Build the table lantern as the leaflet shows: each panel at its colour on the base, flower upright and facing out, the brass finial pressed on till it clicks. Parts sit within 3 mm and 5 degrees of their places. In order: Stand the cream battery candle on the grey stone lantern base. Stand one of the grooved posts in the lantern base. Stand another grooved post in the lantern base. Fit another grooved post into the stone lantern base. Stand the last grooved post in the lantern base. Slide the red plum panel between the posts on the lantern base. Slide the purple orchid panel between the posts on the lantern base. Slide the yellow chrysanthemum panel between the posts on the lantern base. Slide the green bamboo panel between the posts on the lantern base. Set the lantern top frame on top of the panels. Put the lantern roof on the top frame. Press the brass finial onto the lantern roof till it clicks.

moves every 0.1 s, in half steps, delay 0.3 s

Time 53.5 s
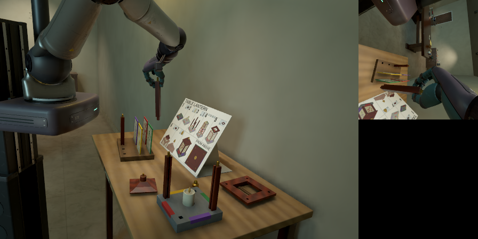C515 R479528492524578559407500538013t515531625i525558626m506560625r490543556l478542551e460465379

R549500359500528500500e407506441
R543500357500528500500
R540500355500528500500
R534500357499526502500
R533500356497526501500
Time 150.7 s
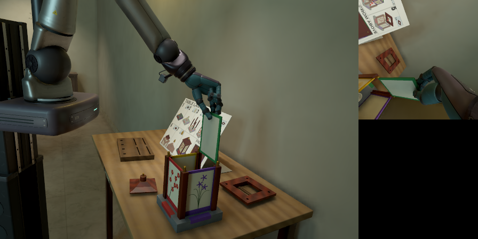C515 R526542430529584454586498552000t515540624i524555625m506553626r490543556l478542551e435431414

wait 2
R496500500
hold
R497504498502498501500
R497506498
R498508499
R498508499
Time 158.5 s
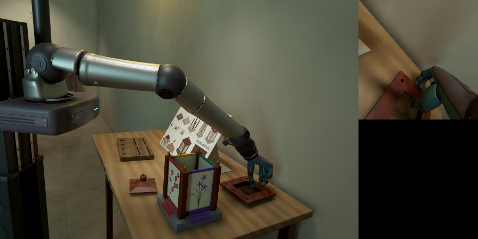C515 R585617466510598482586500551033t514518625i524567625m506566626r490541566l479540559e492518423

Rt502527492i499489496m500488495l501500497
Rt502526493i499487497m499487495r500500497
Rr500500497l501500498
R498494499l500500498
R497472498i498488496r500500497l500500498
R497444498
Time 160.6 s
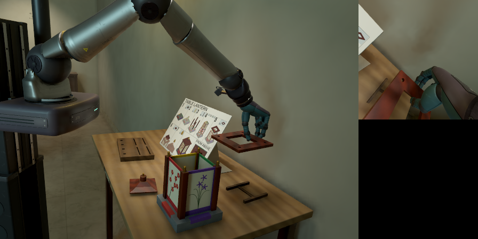C515 R568564455511598482588499548029t515521624i524566625m506566625r490542556l478541551e477467407

R366488420499502502500
R378508427499504502500e427446488
R392526438e448482451
R419544457501502503500e477520420
R446554469
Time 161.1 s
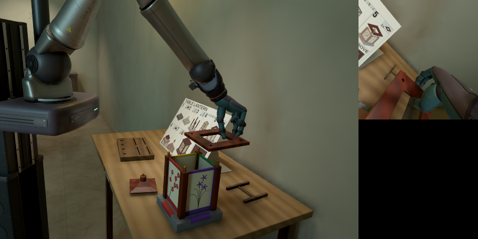C515 R543559439510598482589499546029t515522624i524566625m506566625r490543556l478541551e458447403

R472546485
hold
hold
hold
hold
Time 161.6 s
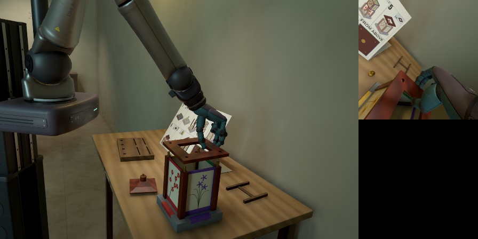C515 R528567430509598481589500545029t514521624i524566625m506566625r490543556l478541551e453449391

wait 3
R497498501
hold
hold
R496500502
R496504502497500501500
R496510502496500500500
R496512502
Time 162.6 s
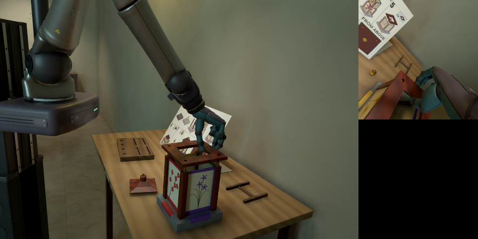C515 R527568430509598481589500545029t514521624i524566625m506566625r490543556l478541551e453450389

R497514501
R497512501
R498512499
R498512499
R498512499
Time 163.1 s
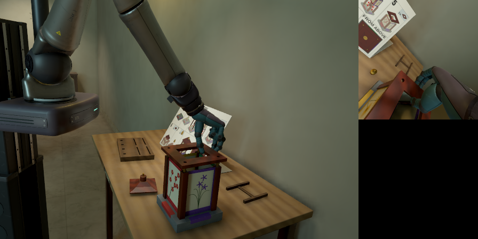C515 R527570431510597480589501545029t514521624i524566625m506566625r490543556l478541551e455452389

R498512499
R497512501
R497514501
R497512501
hold
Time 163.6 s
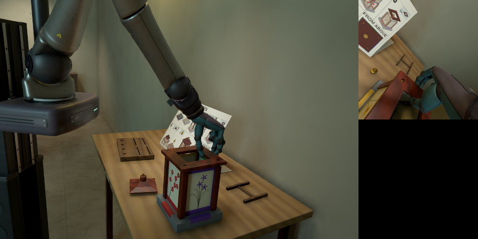C515 R527573431510597480589501545029t514521624i524566625m506566625r490543556l478541551e456455387

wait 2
R498498499t501524493i499490497m500489496
Rt500511498i499495499m500495499
Rt500499500i500501500m500501500
Rt500497500i500503500m500502500
Rt500496500i500505500m500504500
Rt500492500i500511500m500512500r500498502l500499502
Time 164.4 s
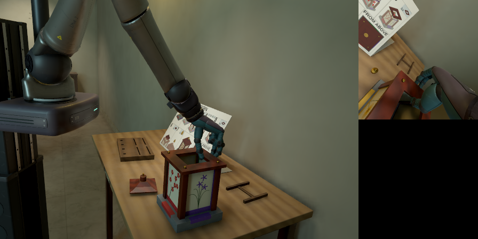C515 R527575431509597479589501545030t514522624i524566625m506566625r490543556l478541551e458457386

Rt501494500r500498506l501498505
Rt501498500i500506500m500507499r500500505l500499504
R497492501t501503500i500501500m500500499r500500503
R494466501500496500500i500499500r500500502l500500502e481468516
R485438505498488499500r500500502
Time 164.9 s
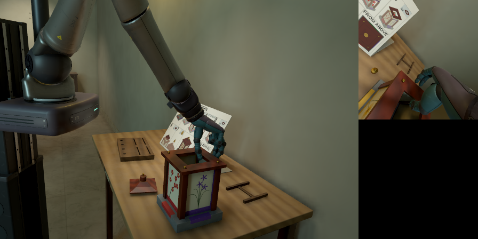C515 R527575431509597479589501545049t514513624i524577625m506577626r490541558l478540553e458457386

R456422518497472498500r500500502
R421426533494456494500r500500502l500500502
R389450547493440493500r500500502
R371474552493432493500r500500502
R369496553493426493500l501500501
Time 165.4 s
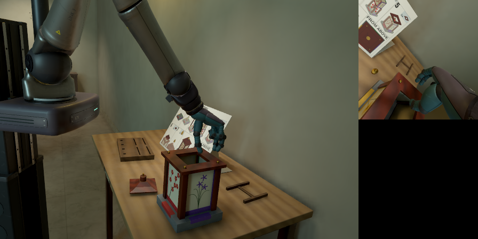C515 R526568431511597479587501550046t515516624i524577625m506577625r490541563l478540557e453450389

R369508553494424491500r500499501
R371514552495422490500r500499501
R371516552497422489500l500499501
R372524551497424489500
R374534552497424489500
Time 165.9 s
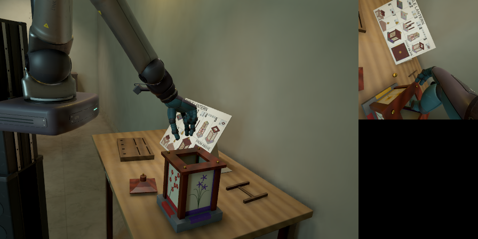C515 R504562441525595482557501582046t515516624i524577625m506577625r490541565l479540559e439444384

R385558546499426490500
R400582540499430490500
R430610525502442492500e578642435
R460628515501456494500e582658443
R482634506502474497500e573662454
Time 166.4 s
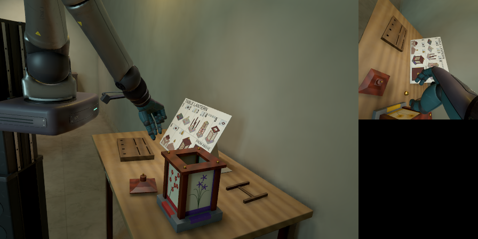C515 R480568451538592496509501600046t515516624i524577625m506577625r490540566l478539560e437454371

R492628502e559648468
R493608500e541622479
R493584500e527594486
R494552501e514562492
Re508530498
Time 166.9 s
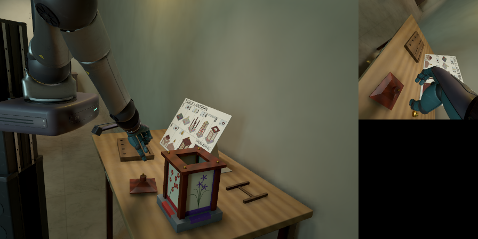C515 R472591455541591509480499598046t515516624i524577625m506577625r490540566l478539560e451483360

hold
R498502499
hold
hold
R499512502t500505500i500495500m500496500
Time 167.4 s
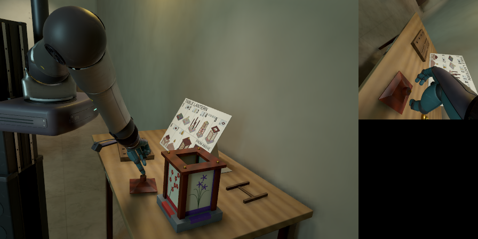C515 R471602455541591509480500598046t515516624i524577625m506577625r490540566l478539560e454495358

R501528503498498499500
R501540503t500505500i500495500m500496500
R499542502t500504500i500495500m500496500
R497536501500500500500t500504500i500495500m500496500
R497526501t500504500i500495500m500496500
Rt500504500i500495500m500496500
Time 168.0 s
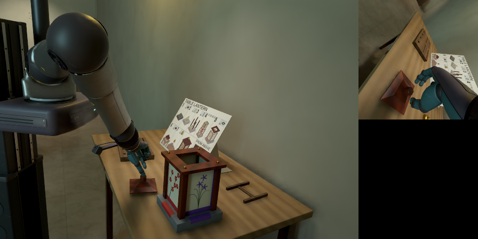C515 R471604455541591509480500598038t515520624i524573625m506574625r490540566l478539560e456499359

R498508499t500504500i500495500m500496500
Rt500504500i500495500m500496500
R497502501t500505500i500495500m500496500
Rt500499500i500495500m500496500
Ri500499500m500496501
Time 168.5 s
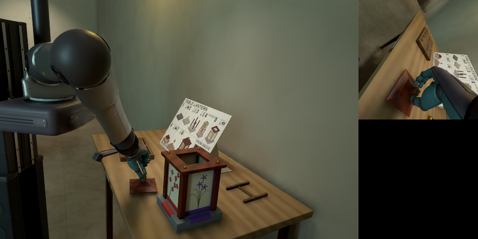C515 R471610455541591509479500598025t515526625i524565625m506567625r490540566l478539560e456504358

Rm500496500
Ri500501500m500495500
Rt500503499i500498499m500499499
Rt501512497i499494498m500497498r500500498l501501499
Rt501518496i499492498m500494497r500500497l501500497
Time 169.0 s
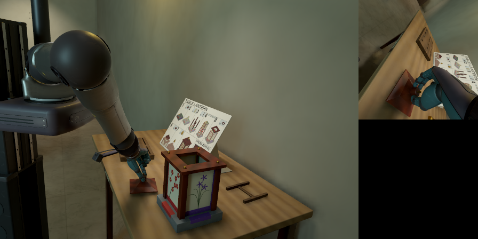C515 R471611455541591509479500598020t515526625i524561626m506561626r490540566l478539560e456505358

Rt501518495i498491497m500493497l501501497
R498496499r500500497
R497476501t501519494i498490496m500491496r500500497l501500497
R498450499t502521493i498489496l500500498
R499416502500496500500t501515496i499492498m500492497r500500497l500500498
R500390500500494500500r500500497l500500498
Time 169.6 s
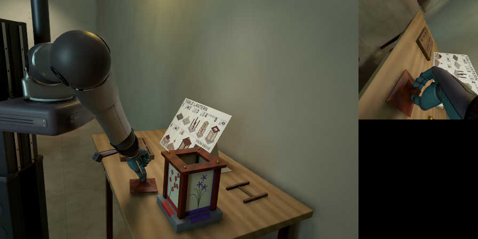C515 R471611455541591509479500598017t515528624i524560625m506561625r490540563l479540557e456504358

R500370500500492500500t502517495i499491497m499491496l500501498
R500358500500492500500t502520493i498490496m499490495r500501498l500501498
R497354501500490500500t502522493i498489496m499489495r500501498l500501498
R497354501500490500500
R500356496500490500500r500501499l500501499e385354546
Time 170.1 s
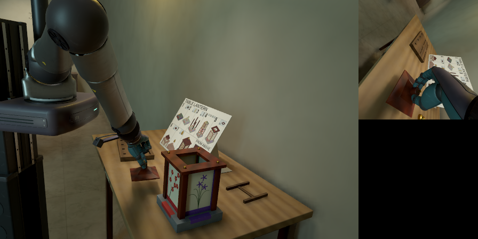C515 R472595455541591510477500597016t515529624i524559625m507561625r490540559l479540553e454486361

R509360489500488500500t503522493e375372547
R532376471500488500500e386402540
R560396452501488498500r499501499e412438528
R587424431501488498500e452472513
R604446419501488498500
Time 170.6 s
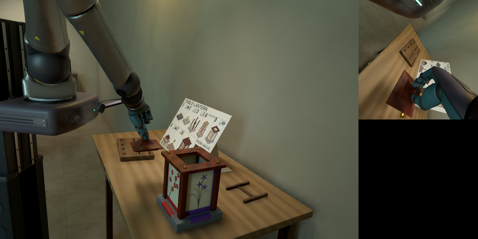C515 R472567455540591512471500596016t515529624i524559625m506560625r490541557l478541551e435455369

R611464411500488500500
R614476411500490500500
R614490411500490500500
R611502411500490500500
R599520420500492500500
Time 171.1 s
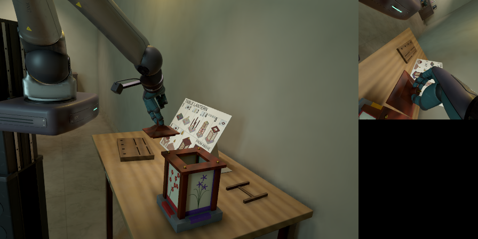C515 R488552443539591516463500593016t515529624i524559625m506560625r490542556l478542551e425448372

R584538432498494499500
R556550455498496499500
R533554473498496499500
R513540487
hold
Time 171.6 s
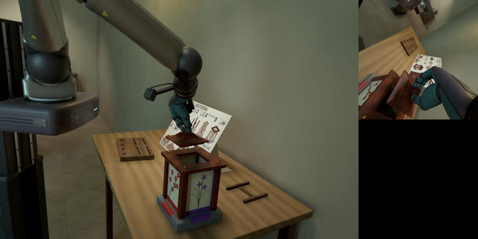C515 R509553427538591519457499590016t515529624i524559625m506560625r490542556l478542551e435457367

hold
hold
hold
R499500502501502503500
R499502502502504508500
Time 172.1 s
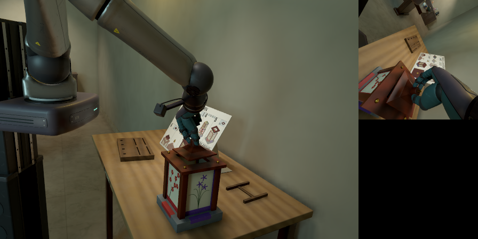C515 R513560423538591519455500589016t515529624i524559625m506560625r490542556l478542551e441464365

R499502502503506511500
R497504501503506511500
R497504501502506508500
R497506501
R497506501
hold
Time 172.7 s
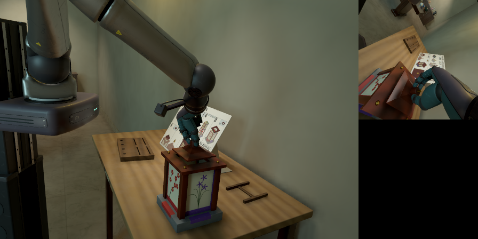C515 R513561423534592519458497591016t515529624i524559625m506560625r490542556l478542551e442464365

hold
Rt504522493i497488496r500501500
hold
hold
R499498502497500501500
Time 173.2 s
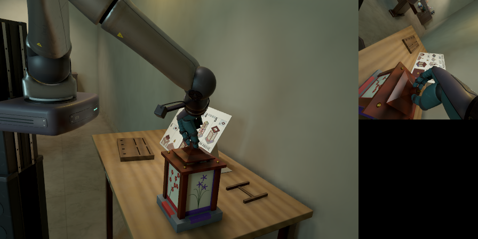C515 R513562423532593519459496591016t515529624i524559625m506560625r490542556l478542551e443465365

R499500502496500502500
R499504502
R500506500
R498508499
R497508501t502522493i498488495m500491496
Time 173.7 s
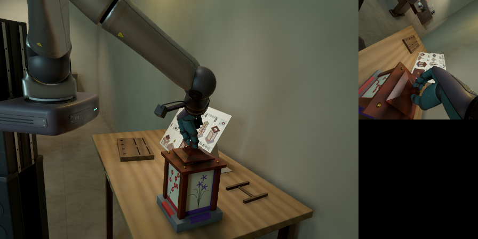C515 R513562423532593518459496591016t516529624i524559626m506560625r490543556l478542551e443465365

R497510501
R497498501
hold
hold
hold
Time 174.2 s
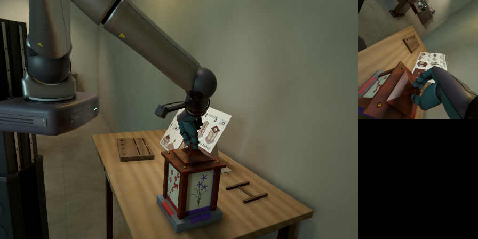C515 R513563423531593517459497591016t516528624i523559625m506560625r490543556l478542551e444465366

hold
hold
R498494499
R498492499
R499490502
hold
